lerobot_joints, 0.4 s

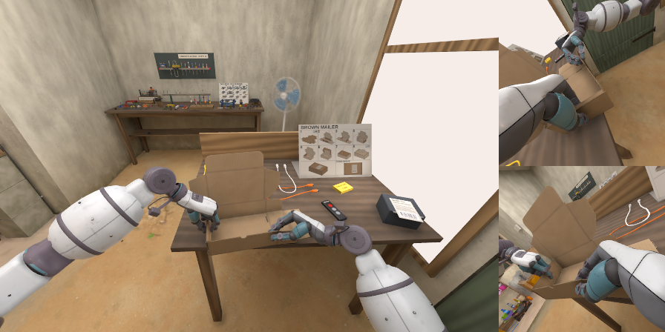R joints 34 26 -7 110 80 -59 28, 642 -89 877, -17 91 -37, 98 17 -3, 0, tips 21 44 153, 30 62 154, 5 62 154. L joints 70 46 -44 105 84 -75 -39, 671 158 868, 0 0 -100, -17 99 0, 0, tips 23 -53 152, 24 -77 153, 9 -56 77. Torso joints 436. Base. Head 0 31. Camera 226 0 1412, 85 0 -52, 0 -100 0
{"right_j1.pos": 33.9, "right_j2.pos": 26.4, "right_j3.pos": -7.3, "right_j4.pos": 110.4, "right_j5.pos": 80.3, "right_j6.pos": -59.2, "right_j7.pos": 27.6, "right_grip.pos": 0, "right_thumb_x.pos": 20.9, "right_thumb_y.pos": 44.4, "right_thumb_z.pos": 152.6, "right_index_x.pos": 29.9, "right_index_y.pos": 61.8, "right_index_z.pos": 153.6, "right_middle_x.pos": 5.1, "right_middle_y.pos": 62.4, "right_middle_z.pos": 153.7, "left_j1.pos": 70.3, "left_j2.pos": 46.2, "left_j3.pos": -43.9, "left_j4.pos": 104.5, "left_j5.pos": 84.1, "left_j6.pos": -75.0, "left_j7.pos": -38.7, "left_grip.pos": 0, "left_thumb_x.pos": 23.2, "left_thumb_y.pos": -53.3, "left_thumb_z.pos": 152.4, "left_index_x.pos": 23.7, "left_index_y.pos": -77.2, "left_index_z.pos": 153.0, "left_middle_x.pos": 9.0, "left_middle_y.pos": -55.8, "left_middle_z.pos": 77.3, "t1.pos": 435.5, "forward.pos": 0.0, "left.pos": 0.0, "turn_left.pos": 0.0, "pan.pos": 0.0, "tilt.pos": 31.5}

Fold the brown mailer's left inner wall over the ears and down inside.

{"right_j1.pos": 34.5, "right_j2.pos": 23.7, "right_j3.pos": -8.8, "right_j4.pos": 110.9, "right_j5.pos": 74.5, "right_j6.pos": -57.3, "right_j7.pos": 31.2, "right_grip.pos": 0, "right_thumb_x.pos": 22.5, "right_thumb_y.pos": 67.7, "right_thumb_z.pos": 144.5, "right_index_x.pos": 28.8, "right_index_y.pos": 51.4, "right_index_z.pos": 148.6, "right_middle_x.pos": 6.2, "right_middle_y.pos": 53.4, "right_middle_z.pos": 149.6, "left_j1.pos": 72.1, "left_j2.pos": 45.0, "left_j3.pos": -43.8, "left_j4.pos": 98.9, "left_j5.pos": 87.0, "left_j6.pos": -77.4, "left_j7.pos": -45.2, "left_grip.pos": 0, "left_thumb_x.pos": 24.6, "left_thumb_y.pos": -75.7, "left_thumb_z.pos": 142.9, "left_index_x.pos": 25.9, "left_index_y.pos": -62.5, "left_index_z.pos": 148.4, "left_middle_x.pos": 9.0, "left_middle_y.pos": -55.4, "left_middle_z.pos": 79.6, "t1.pos": 436.0, "forward.pos": 0.2, "left.pos": 0.0, "turn_left.pos": 0.0, "pan.pos": 0.0, "tilt.pos": 31.5}
